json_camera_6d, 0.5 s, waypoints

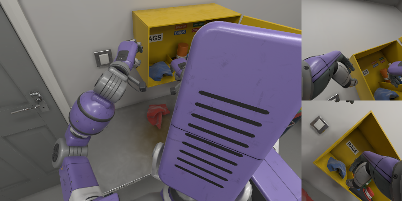R 113 -122 742, 3 17 98, -31 -93 17, 27, tips 15 26 125, 21 68 126, 4 68 125, -12 68 121. L -44 -167 600, 24 -15 96, -3 99 16, 25, tips 15 -26 125, 21 -66 125, 4 -67 125, -13 -66 122. Base. Camera 824, 2 -71 -70
{"right": {"position": [0.113, -0.122, 0.742], "rotation": [-0.949, 0.313, -0.029, -0.313, -0.934, 0.172], "gripper": 0.027, "thumb": [0.015, 0.026, 0.125], "index": [0.021, 0.068, 0.126], "middle": [0.004, 0.068, 0.125], "ring": [-0.012, 0.068, 0.121]}, "left": {"position": [-0.044, -0.167, 0.600], "rotation": [0.970, 0.066, -0.235, -0.029, 0.987, 0.161], "gripper": 0.025, "thumb": [0.015, -0.026, 0.125], "index": [0.021, -0.066, 0.125], "middle": [0.004, -0.067, 0.125], "ring": [-0.013, -0.066, 0.122]}, "base": [0.000, 0.000, 0.000]}

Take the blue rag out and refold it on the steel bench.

{"right": {"position": [0.106, -0.122, 0.759], "rotation": [-0.949, 0.290, -0.125, -0.303, -0.947, 0.108], "gripper": 0.034, "thumb": [0.015, 0.022, 0.125], "index": [0.021, 0.072, 0.126], "middle": [0.004, 0.072, 0.125], "ring": [-0.012, 0.072, 0.121]}, "left": {"position": [-0.044, -0.167, 0.600], "rotation": [0.970, 0.066, -0.235, -0.029, 0.987, 0.161], "gripper": 0.025, "thumb": [0.015, -0.027, 0.125], "index": [0.021, -0.066, 0.125], "middle": [0.004, -0.067, 0.125], "ring": [-0.013, -0.067, 0.122]}, "base": [0.000, 0.000, 0.000]}
